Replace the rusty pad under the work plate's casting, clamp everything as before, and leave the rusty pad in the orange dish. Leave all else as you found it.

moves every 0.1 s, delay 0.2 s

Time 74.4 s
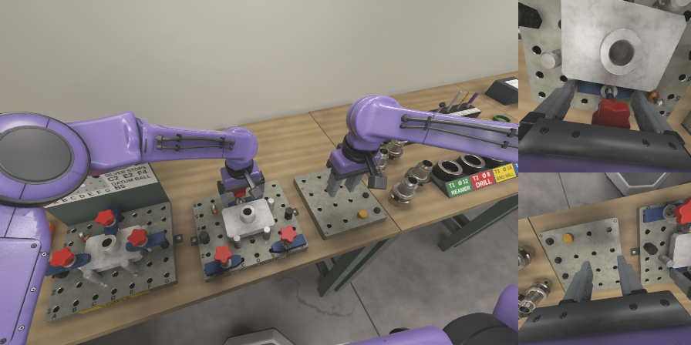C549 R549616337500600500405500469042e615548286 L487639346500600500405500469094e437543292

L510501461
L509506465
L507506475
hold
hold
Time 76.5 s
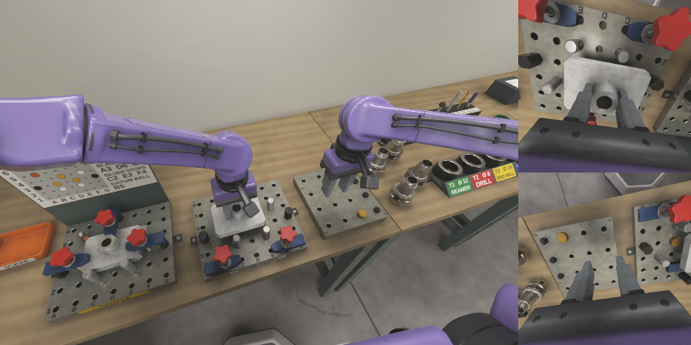C549 R544616337500600500405500469038e613547288 L482629328500600500405500469039e430529283

R441507499e454486532 L457481483
R445506499e455489528 L460469481500498500500
R452505498e461492522 L460462479500495500500
R467503498e474496514 L453465475500486500500
R481501499 L447474472500477500500
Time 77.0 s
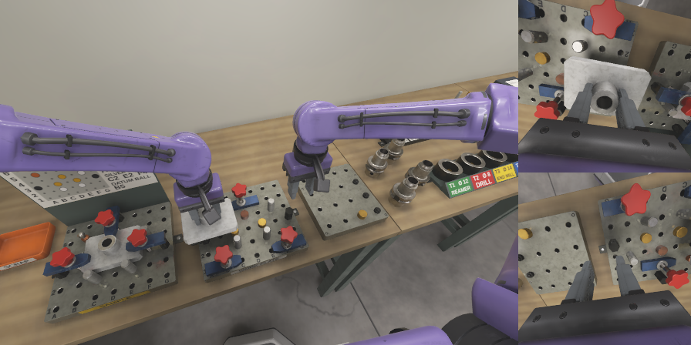C549 R523619337500600500405500469038e596540300 L465624321500600500405500469039e416523274

L447484472500473500500e470487454
L455490475499475500500e476491461
L469494483499482501500e485495474
Le493498486
hold
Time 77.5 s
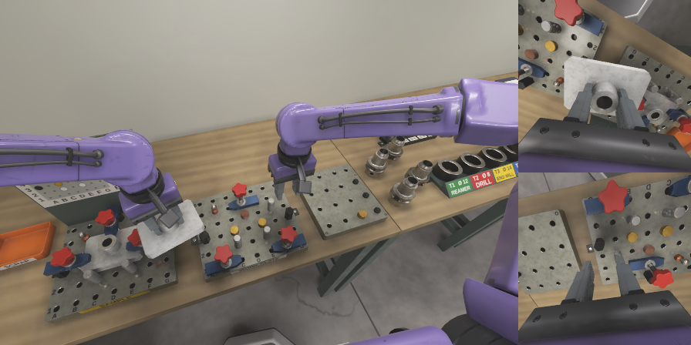C549 R517619337500600500405500469038e590539304 L447616312501600500417501444039e403516257

hold
R501500499
hold
hold
hold
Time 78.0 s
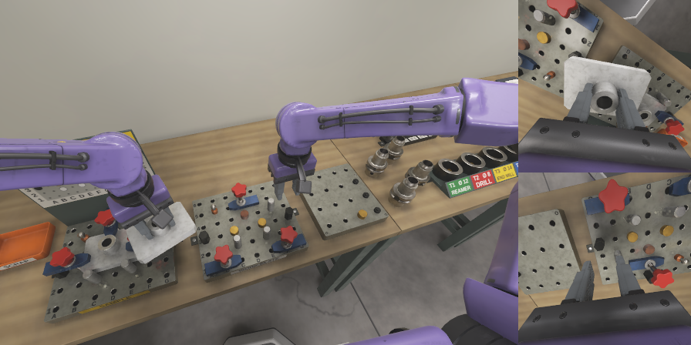C549 R516619337500600500405500469038e590539304 L444615310500600500421500439039e401516253

hold
R501499499
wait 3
R487502499
R473504498
R454506498e458497517
R442508497e447500519
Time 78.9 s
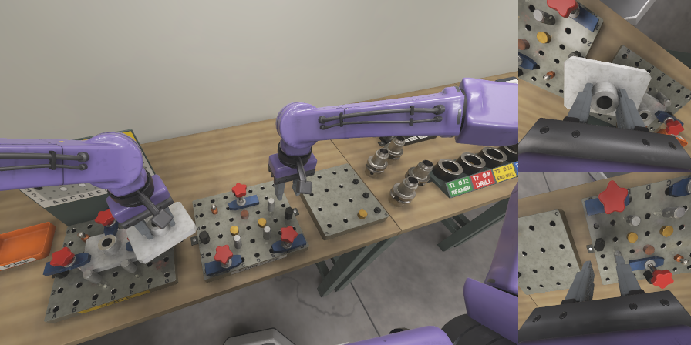C549 R516619337500600500405500469038e589538304 L444615310500600500421500439039e401516253

R436513497e442505520
R439520496e443510518
R454531497e454516516
R471541498e467521514
R487546499e480523512
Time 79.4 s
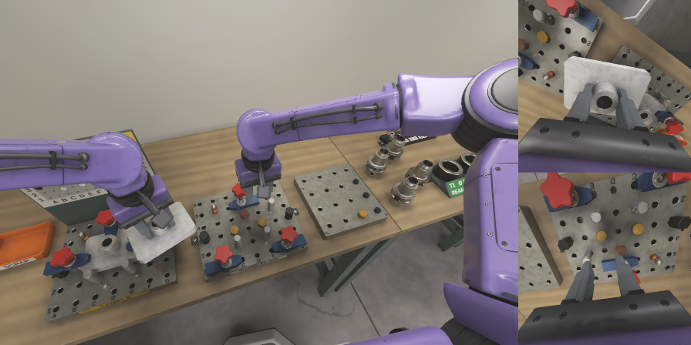C549 R496623336500600500405500469038e570539311 L444615310500600500421500439039e402516253

R495546499e487522510
R499539499e491519508
R500531499e493516506
R500520499
hold
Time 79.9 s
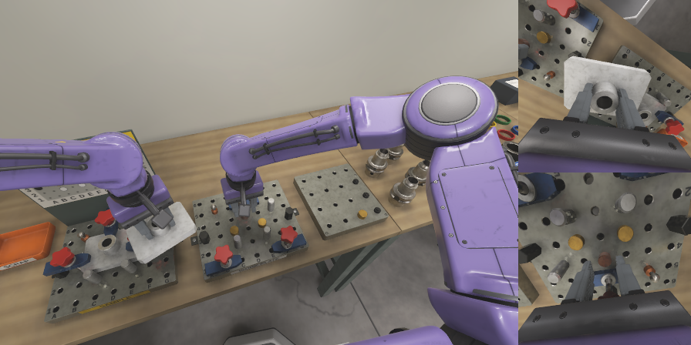C549 R488640335500600500405500469038e560547315 L444615310500600500421500439039e402516253

hold
R501501500
hold
hold
R501500500500500500462
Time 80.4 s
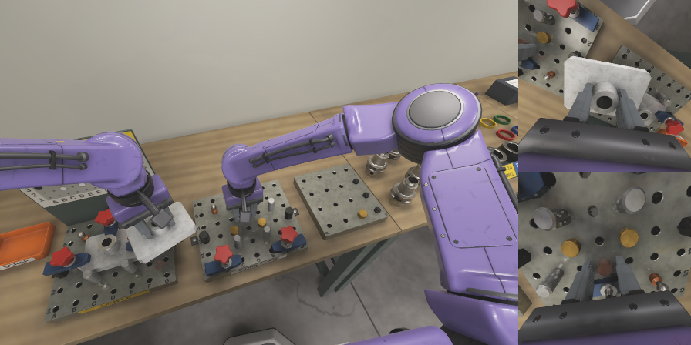C549 R488645335500600500405500469038e560549316 L444615310500600500421500439039e402516253

hold
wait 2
R500493499
R500482499
R501467499
R501452498e510478491
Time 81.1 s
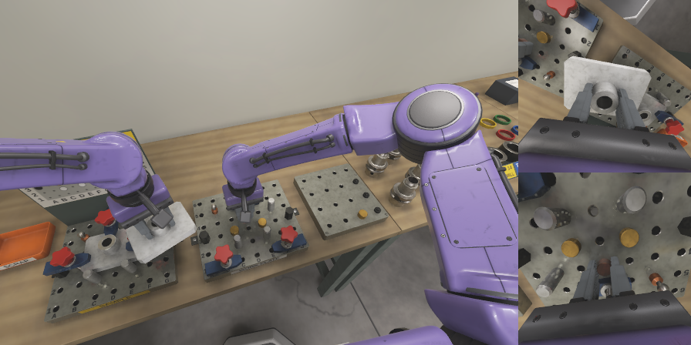C549 R488644335500600500405500469023e560549316 L444615310500600500421500439039e402516253

R505449484e516473487
R512456462e521469483
R519471441e524469481
R523485426e524472480
R523504429e516482486
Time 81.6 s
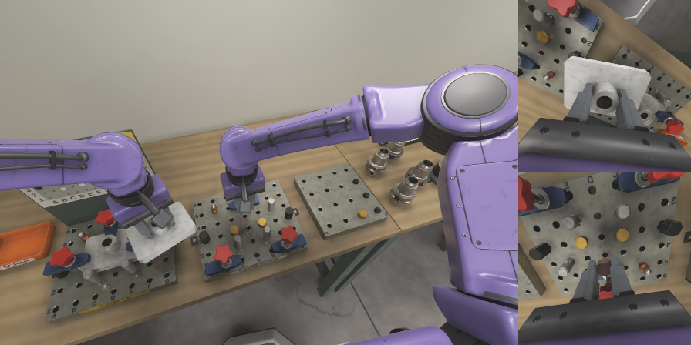C549 R489629331499600500405499469023e565540312 L444615310500600500421500439039e402516253

R518525445e504495496
R512538465e494506505
R506540482e489513510
R503534492e489513510
R501526496e491511508
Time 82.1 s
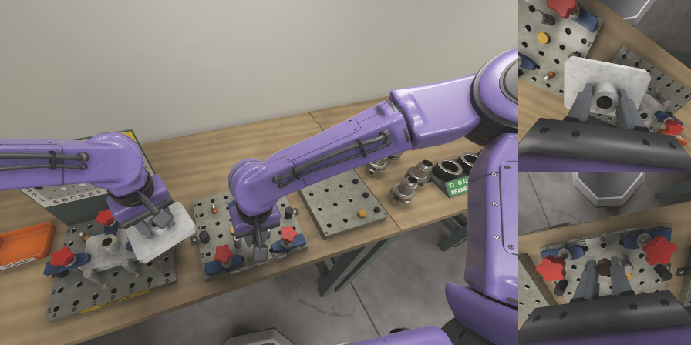C549 R497631309500600501405500469023e569534308 L444615311500600500421500439039e401516254

R501521498e492510506
R500519499e492510506
R500516500e494508505
Re496506503
hold
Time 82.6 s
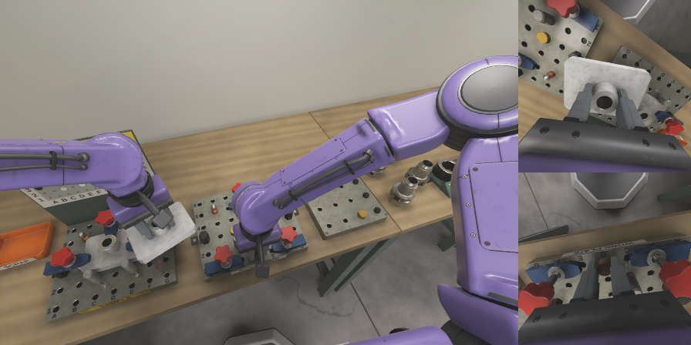C549 R497642307500600500405500469023e566538311 L444615310500600500421500439039e402516253

hold
hold
hold
R501501499500500500515
hold
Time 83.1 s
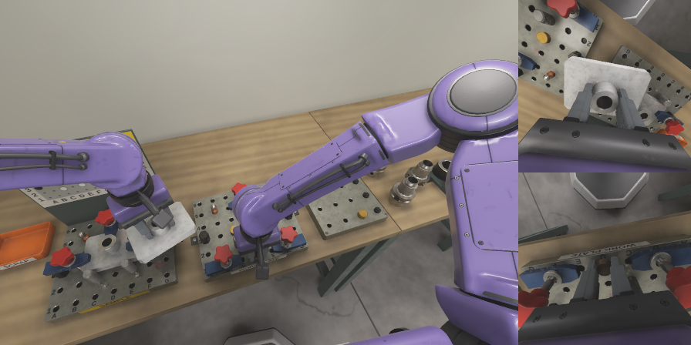C549 R497645307500600500405500469023e565540312 L444615310500600500421500439039e402516253

hold
hold
R500497500
R500484500
R500469500
R500451499e518478485
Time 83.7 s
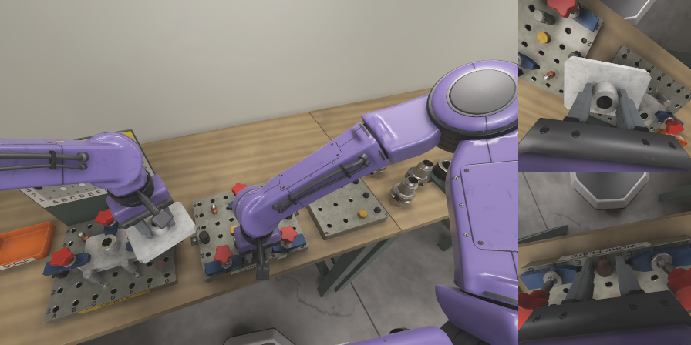C549 R498645307500600500405500469038e565540312 L444615310500600500421500439039e402516253

R504441500e525476481
R518443506e538481479
R537454513e552489477
R555472520e564502476
R568487524e571514474
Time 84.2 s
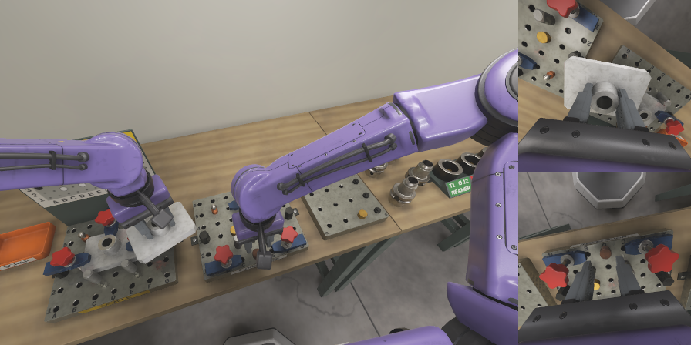C549 R499628307500600500405500469038e573532306 L444615311500600500421500439039e402516253

R575498526e573523471
R578503527e571530467
R579505528e567536463
R579505528e562541460
R580505528e555545458
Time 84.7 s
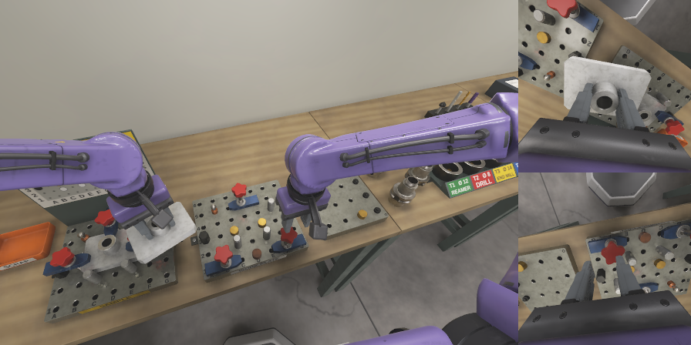C549 R523621317499600500405499469038e599537296 L444615310500600500421500439039e401516253

R580506528e547548458
R580507527
R578509527
R566520522
R551532517
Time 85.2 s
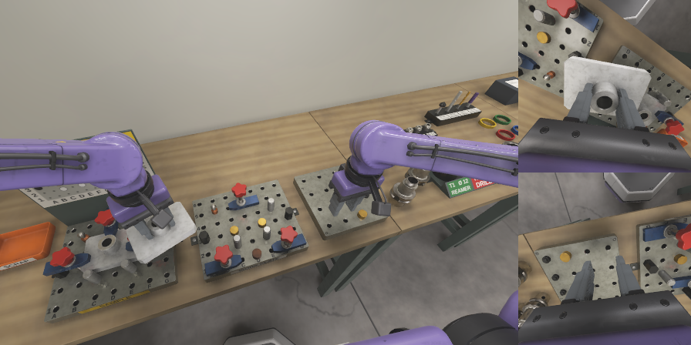C549 R553623328499600500405499469038e621554280 L444615310500600500421500439039e401516253

R532543510
R518547505
R508543502
R503535500
R502523500
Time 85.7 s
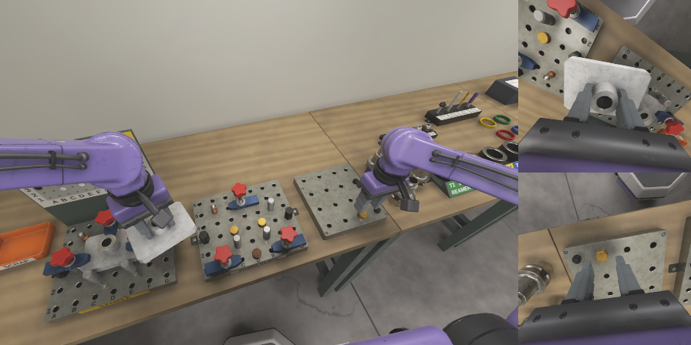C549 R572634335499600500405499469038e627566273 L444615310500600500421500439039e401516253

R501512499
hold
R500501499
hold
hold
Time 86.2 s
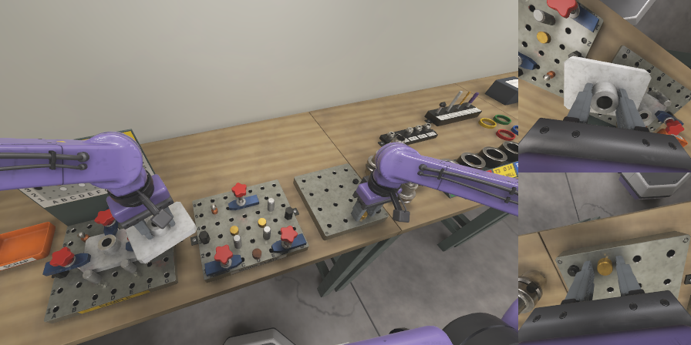C549 R573643335500600500405500469038e626566274 L444615310500600500421500439039e402516253

R500500500500500500462
hold
hold
hold
R500494499
R500483499
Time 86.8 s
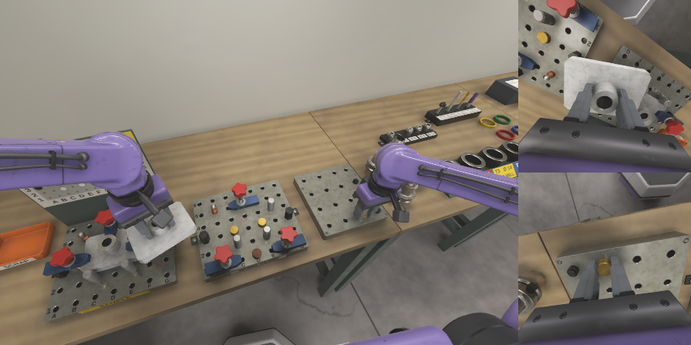C549 R573643335500600500405500469023e626566274 L444615310500600500421500439039e402516253

R499469499
R498455500
R485452499
R463459500e486466521
R440471500e471449539
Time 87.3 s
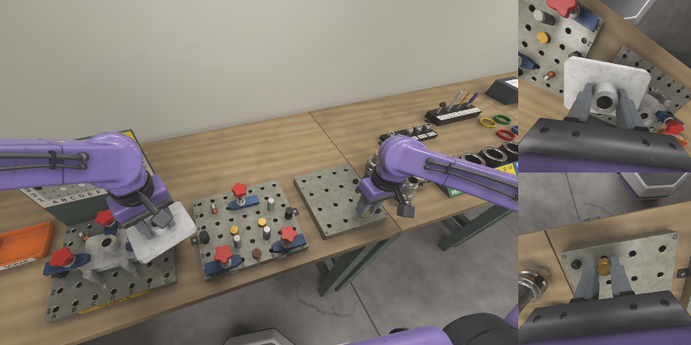C549 R572636335500600500405500469023e627566273 L444615310500600500421500439039e401516253

R423485500e457444551
R413493499e446448555
R408498499e437457556
R407500498e432466552
R406501499e426474548
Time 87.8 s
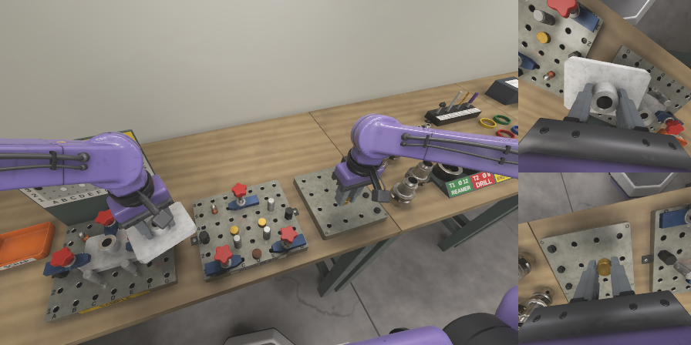C549 R551625336501600500405501469023e616549286 L444615310500600500421499439039e402516253

R406501498e422481542
R406501498e420488536
R408502498e420494530
R411505499e422501525
R425515499e432509520
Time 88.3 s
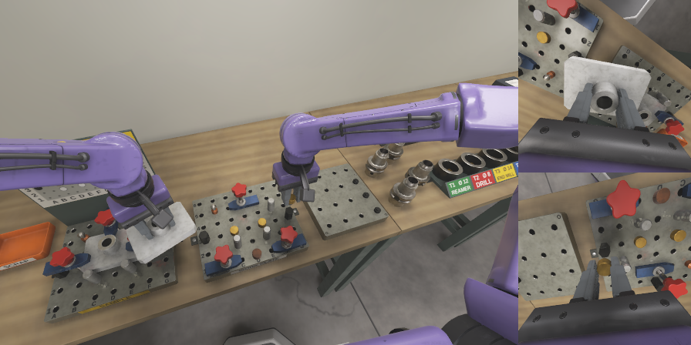C549 R516625336501600500405501469023e587538305 L444615310500600500421499439039e402516253

R447529499e449517516
R470538499e468521513
R486538500e482520510
R495531500e490516508
R499524500e494511505
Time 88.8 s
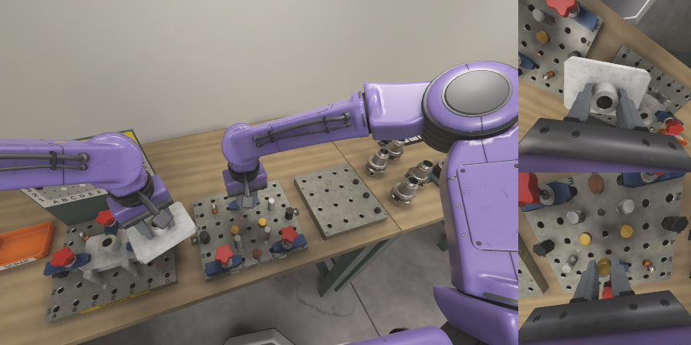C549 R490632335501600499405501469023e562541313 L444615310500600500421500439039e402516253

R500520500e496510504
R500519500e496510504
R501516500
hold
R501505500
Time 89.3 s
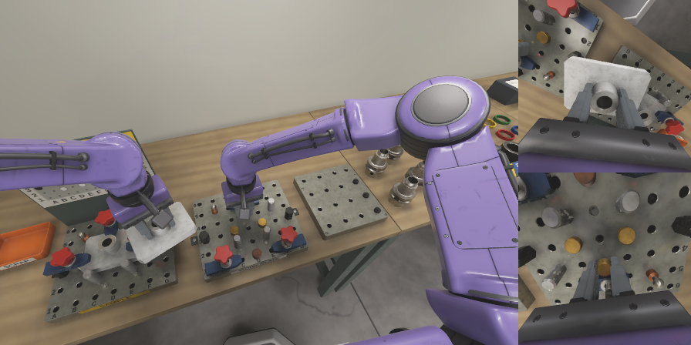C549 R488642335500600500405500469023e559546315 L444615310500600500421500439039e402516253

hold
hold
R500501499500500500515
hold
hold
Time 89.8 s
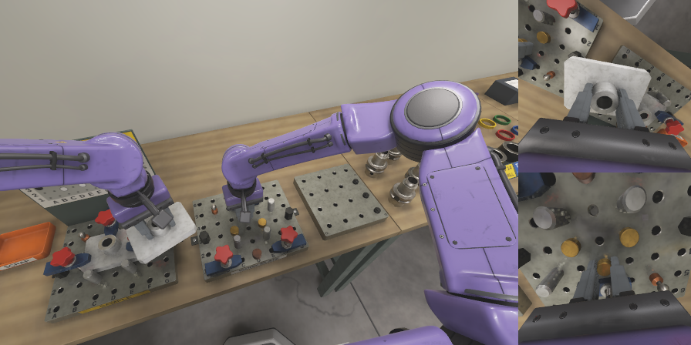C549 R488645335500600500405500469023e558548316 L444616310500600500421500439039e402516253

hold
R500497500
R501483500
R501467500 L503498501501502500500
R503449498e514475489 L515499506501508500500
R507439496500497500504e521472486 L530500513500516500500
